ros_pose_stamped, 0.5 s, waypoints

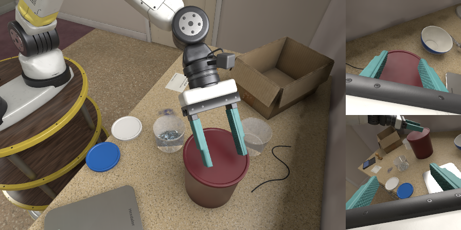R 503 -206 277, 49 78 -38, 77 -59 -22, 110. L 849 77 184, 61 -45 -65, -60 -80 0, 66. Camera 904 -178 576, -38 55 -74, 83 56 -2
right_pose: {position: {x: 0.5033, y: -0.2057, z: 0.2773}, orientation: {x: -0.770, y: -0.310, z: -0.451, w: 0.327}}
right_gripper: {position: 0.1100}
left_pose: {position: {x: 0.8492, y: 0.0773, z: 0.1836}, orientation: {x: 0.862, y: -0.285, z: 0.399, w: 0.131}}
left_gripper: {position: 0.0662}

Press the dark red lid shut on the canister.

right_pose: {position: {x: 0.5032, y: -0.2061, z: 0.2772}, orientation: {x: -0.770, y: -0.311, z: -0.451, w: 0.327}}
left_pose: {position: {x: 0.8965, y: 0.0487, z: 0.1630}, orientation: {x: 0.876, y: -0.234, z: 0.408, w: 0.104}}
